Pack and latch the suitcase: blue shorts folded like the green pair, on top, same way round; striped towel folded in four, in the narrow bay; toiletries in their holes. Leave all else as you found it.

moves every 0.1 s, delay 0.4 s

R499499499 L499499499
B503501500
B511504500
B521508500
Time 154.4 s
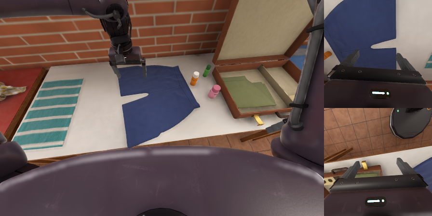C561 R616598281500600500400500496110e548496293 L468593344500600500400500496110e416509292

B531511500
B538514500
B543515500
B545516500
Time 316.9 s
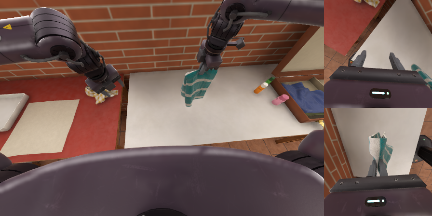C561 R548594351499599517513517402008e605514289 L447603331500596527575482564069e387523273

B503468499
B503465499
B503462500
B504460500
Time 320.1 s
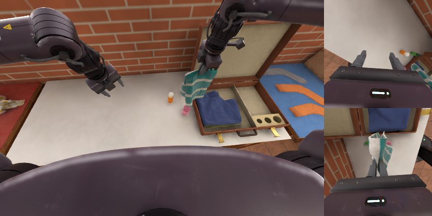C561 R548594350498599517513517402008e604514289 L447603331500596527575483564069e387523273

B505438500
B505440499
B505441499
B505443500
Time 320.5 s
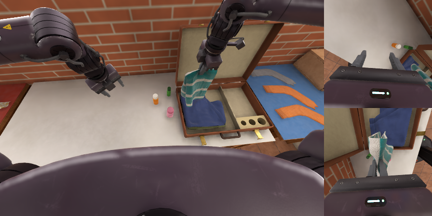C561 R548594351498599517513517402008e600514289 L447603331500596527575483564069e383523273

B505445500
B505447500
B505449500
B505452500
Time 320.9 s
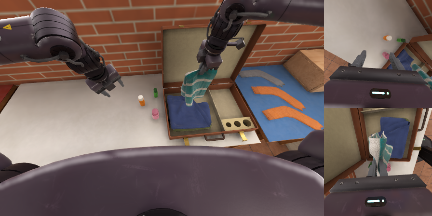C561 R548594350498599517513517402008e601514289 L447603331500596527575483564069e383523273

B504454499
B504456499
B504459500
B503462500
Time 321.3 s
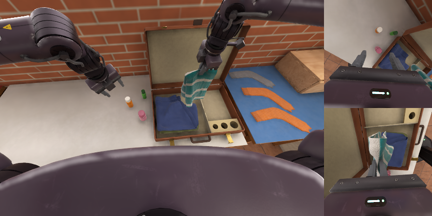C561 R548594351498599517513517402008e601514289 L447603331500596527575483564069e384523273

B503465500
B503468500
B503470500
B502473500
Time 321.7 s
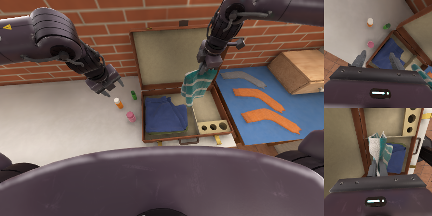C561 R548594350498599517513517402008e601514289 L447603331500596527575483564069e384523273

B502476500
B502480500
B502483500
B501486500
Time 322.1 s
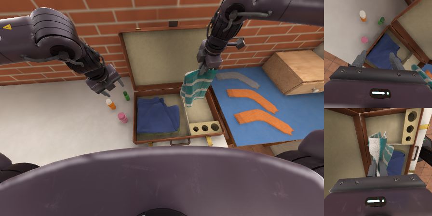C561 R548594350498599517513517402008e602514289 L447603331500596527575483564069e385523273

B501490500
B501493500
hold
hold
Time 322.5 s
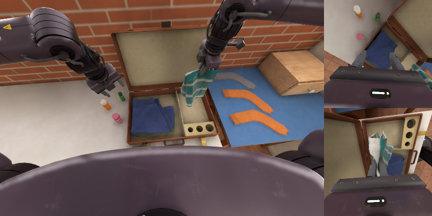C561 R548594350498599517513517402008e603514289 L447603331500596527575483564069e385523273

hold
hold
hold
hold
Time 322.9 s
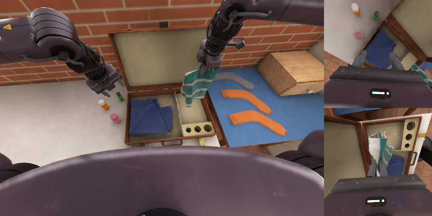C561 R548594350498599517513517402008e604514289 L447603331500596527575483564069e386523273

hold
hold
hold
hold
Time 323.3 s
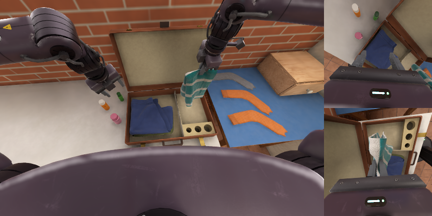C561 R548594351498599517513517402008e604514289 L447603331500596527575482564069e387523273

hold
hold
hold
hold
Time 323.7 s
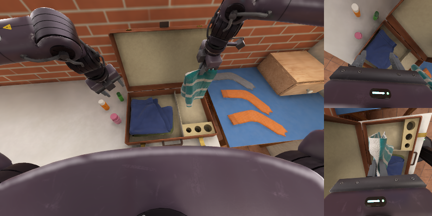C561 R548594351498599517513517402008e604514289 L447603331500596527575483564069e387523273

hold
hold
hold
R504500503500501501500
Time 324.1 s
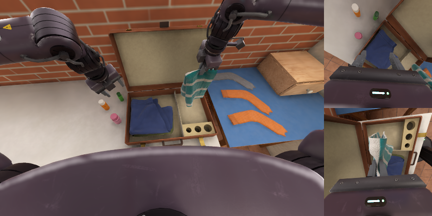C561 R548594351498599517513517402008e604514289 L447603331500596527575483564069e387523273

R507502509501501502500
R511504516501500504500
R514506520501500504500
R514508521501501505500
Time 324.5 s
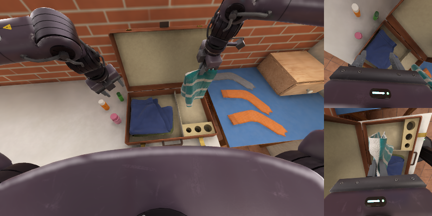C561 R548594351498599517513517402008e604514289 L447603331500596527575483564069e387523273

R512509520501501505500
R509509520501501505500
R506509520501501504500
R503511519501501504500
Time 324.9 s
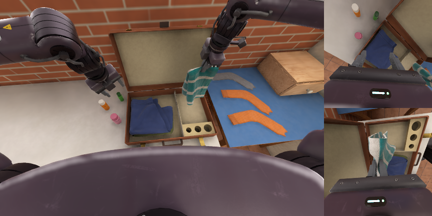C561 R553596359493598517512518402008e606517290 L447603331500596527575483564069e387523273

R501511519502501505500
R500512519502501504500
R499514518502500504500e489506512
R497516518501500504500e489508512
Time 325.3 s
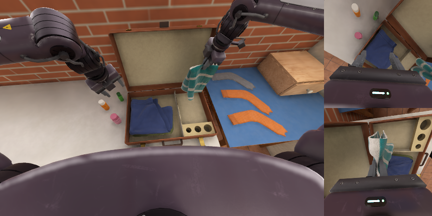C561 R557601368486597518510520402008e606521292 L447603331500596527575483564069e387523273

R497516517502501504500
R497516515502501503500
R498513513501501503500
R498510509
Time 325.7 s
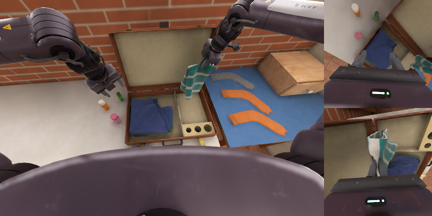C561 R557608377480596520508522403008e603525295 L447603331500596527575483564069e387523273

R499507506501500502500
R499503502
hold
hold
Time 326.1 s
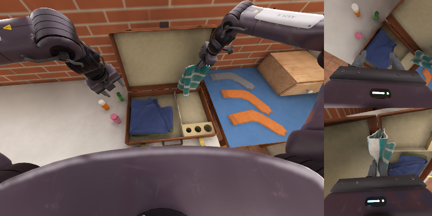C562 R556615384476595521507523403008e600529299 L447603331500596527575483564069e387523273

hold
hold
hold
hold
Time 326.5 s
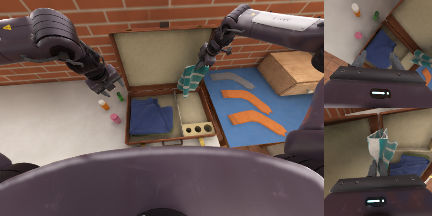C562 R555616385475594521507523403008e599531301 L447603331500596527575483564069e387523273

hold
hold
hold
hold
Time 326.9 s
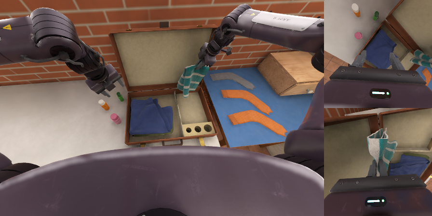C562 R555616385475595521507523403008e599531301 L447603331500596527575483564069e387523273

hold
hold
hold
hold
hold
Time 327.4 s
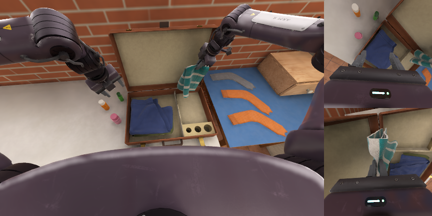C562 R555616385475595521507523403008e599531301 L447603331500596527575483564069e387523273

hold
hold
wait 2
R496499498500503500500
R493499498500506500500
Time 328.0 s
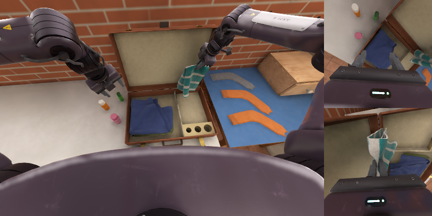C562 R555616385475595521507523403008e599531301 L447603331500596527575483564069e387523273

R490501498499508499500
R489503498498510499500
R489504499498512500500
R491505498498512500500
R493506497499511500500
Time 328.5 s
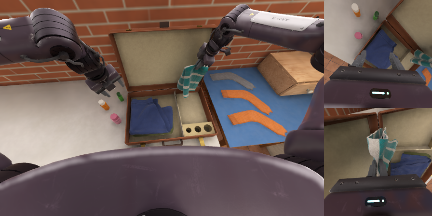C562 R553616385477595522501523403008e598531301 L447603331500596527575483564069e387523273

R494507497499511500500
R497511496499510499500
R498515495500508499500
R498520492500506499500
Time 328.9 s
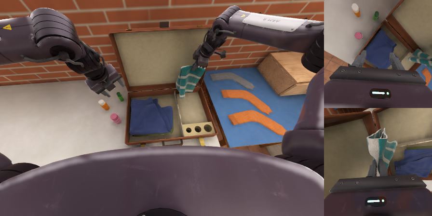C562 R549618385481596522487520403008e596532303 L447603331500596527575483564069e387523273

R500522490501505499500e499508502
R502521488502502499500
R505518486502499498500
R508515484502498498500
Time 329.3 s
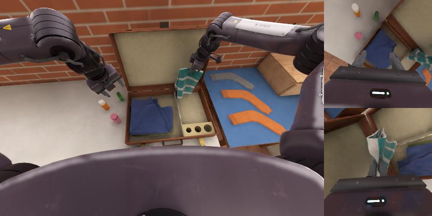C561 R547624383485596523474519405008e595535304 L447603331500596527575483564069e387523273

R510514483502497498500
R513514482502497498500
R513514481502497498500
R511514482502496498500
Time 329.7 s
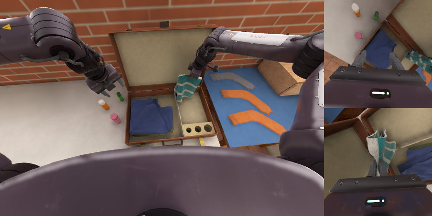C562 R548633379488596525472521406008e597538303 L447603331500596527575483564069e387523273

R510514482502496498500
R510514482502496498500
R509515482502495497500
R509515482502495497500e509511493
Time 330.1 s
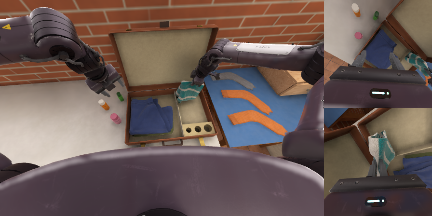C561 R553639371489596527477524406008e603540300 L447603331500596527575482564069e387523273

R509515482502495497500e510510491
R508515482502495498500e508509494
R507515482502495498500
R506515481502495497500
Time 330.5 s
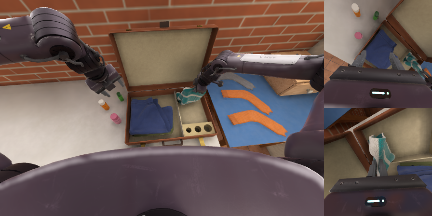C561 R557646364491595529484528405008e608543296 L447603331500596527575483564069e387523273

R504515482502495497500e506509495
R503515482501495497500e507514493
R502516481501495497500e504512495
R502516482502496498500
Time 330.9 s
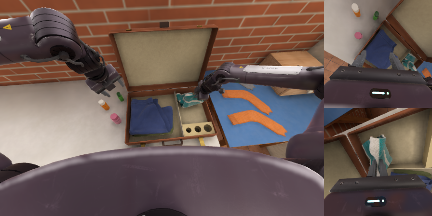C561 R561654356492595531493531405008e614547291 L447603331500596527575483564069e387523273

R501516482501496498500
R501515482501496497500e501511497
R501516481501496497500e502514495
R501516481501496498500
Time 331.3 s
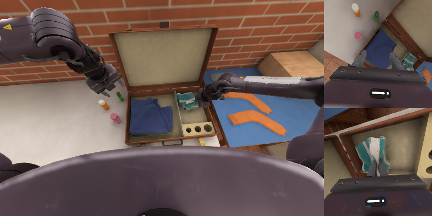C561 R562661349494594532500532405008e616551288 L447603331500596527575483564069e387523273

R501515481501497498500
R499515481501498498500
R498515481501498499500e501511496
R498514482e503514492
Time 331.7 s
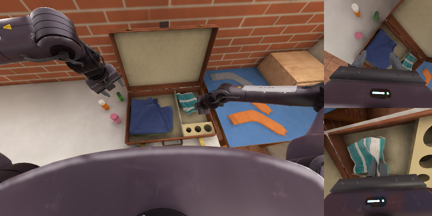C561 R563668341496594533506534406008e617555286 L447603331500596527575483564069e387523273

R499511485500499500500e502509495
R499508488
R499506492
R499503495
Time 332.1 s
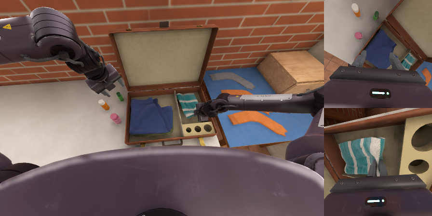C561 R563675333496594534510534407008e618559284 L447603331500596527575483564069e387523273

hold
hold
hold
R500500498500499500500
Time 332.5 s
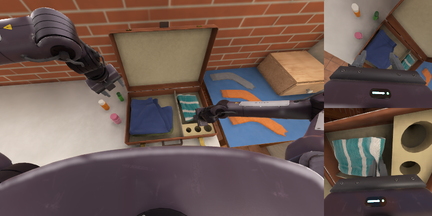C561 R562679328496594534511534407008e619562282 L447603331500596527575483564069e387523273

R500502498
R501503498500499499500
R500503498500499499510
R500502499
R500500501500500500522
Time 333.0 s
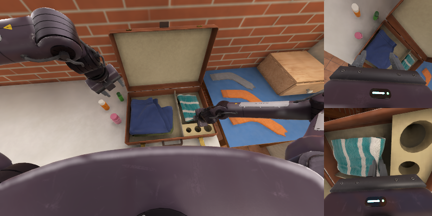C561 R562680328496594534511534407008e619563282 L447603331500596527575483564069e387523273

R500499502
R500499502
R500499501
hold
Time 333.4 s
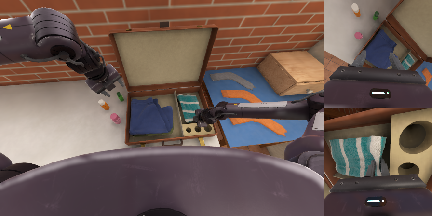C561 R562681327496594534512534407022e618563283 L447603331500596527575483564069e387523273

hold
hold
hold
R500494497500500500503
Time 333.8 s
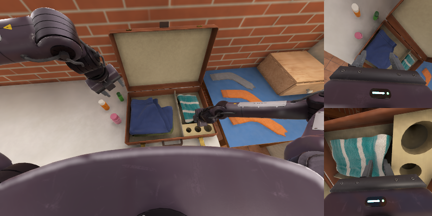C561 R563681328496594534512534407030e618563283 L447603331500596527575483564069e387523273

R500488495499500500507
R500481493498499500500
R499477490497499500512
R499475490496497499500
R499475491495494498506
R498475492494493497500
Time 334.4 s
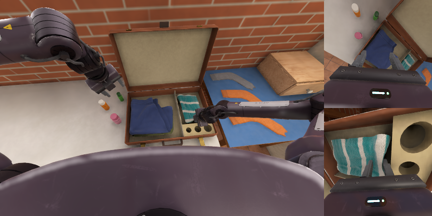C561 R563678327496594533512533406030e620561281 L447603331500596527575483564069e387523273

R496475492494493497506
R495474492495493498500e498487505
R494475492495494498504
R495477492495494497500
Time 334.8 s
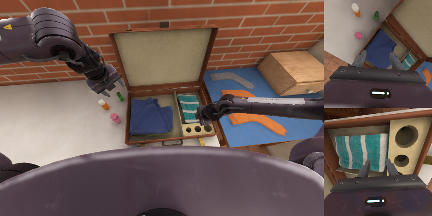C561 R562667324496596526519527405048e622556279 L447603332500596527575483564069e387523273

R495480494496495498500
R496485496497496499500
R497490497498497499500
R498495497
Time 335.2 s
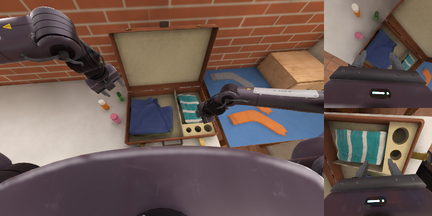C561 R560657321497598519528519406058e622552280 L447602331500596527575483564069e387522273

R499498498500500500503
R500499499500500500500
hold
hold
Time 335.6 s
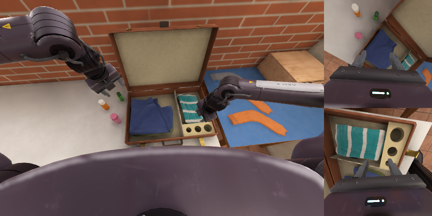C561 R559650319498599514534514407058e621549281 L447602331500596527575483564069e387522273

hold
hold
B501503504
B506512516
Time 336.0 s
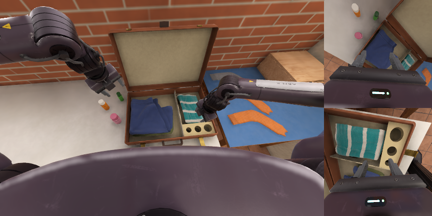C561 R558650319498599514535514407061e621549282 L447602331500596527575483564069e387522273

B511524533
B516536548
R492499502 B519545559
B521550565
B521551567
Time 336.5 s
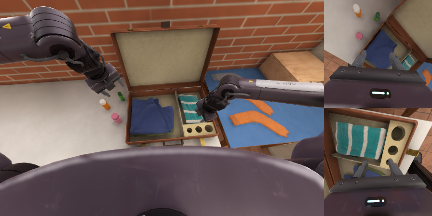C561 R558650319497599514534514407061e619549282 L446602332499596527575483564069e385523274

B520547563
B517540554
B513531541
B508519526
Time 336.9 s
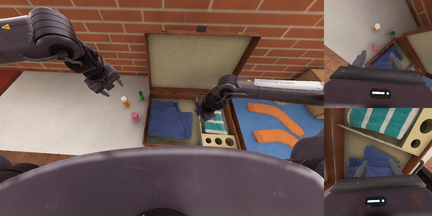C562 R558650319498599514535513407061e617549285 L446603331500597526575483564069e383523270

hold
hold
hold
hold
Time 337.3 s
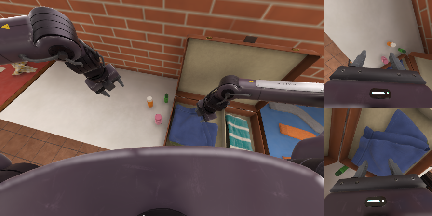C562 R559650318499599514535514407061e622549282 L448602331500596527575482564069e388522272

hold
hold
hold
hold
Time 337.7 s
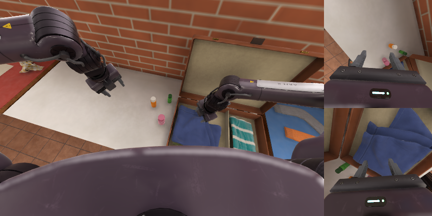C561 R559650319498599514534514407061e621549281 L448602331500596527575483564069e387522274

hold
hold
R496500499500497500500
R490501500500493499500
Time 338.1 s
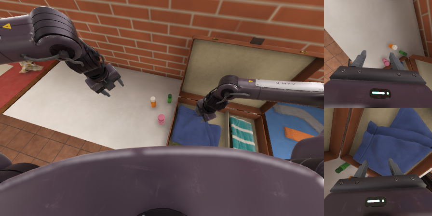C561 R559650319498599514535514407061e622549282 L447603332500596527575482564069e387522273

R484501501501489498500
R480501502501486498503
R479502502501485498500
R480502501501485498500
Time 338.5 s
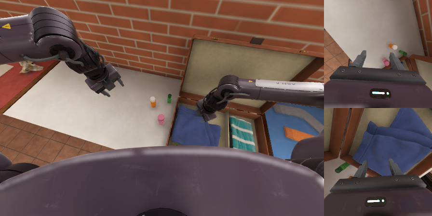C561 R557650319498599514536514408061e620549282 L447602331500596527575483564069e386522273

R480502501501485498500
R479502501501485498500
R479502501501484498500
R480502501501484498503e480498516
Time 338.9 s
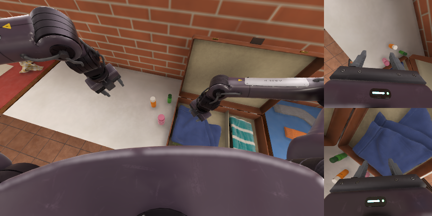C561 R550651320498599515554513417061e615550289 L447602331500596527575483564069e387522273

R480502501501485498500
R480502501501485498500
R480502501501485498500
R480502501501485498500
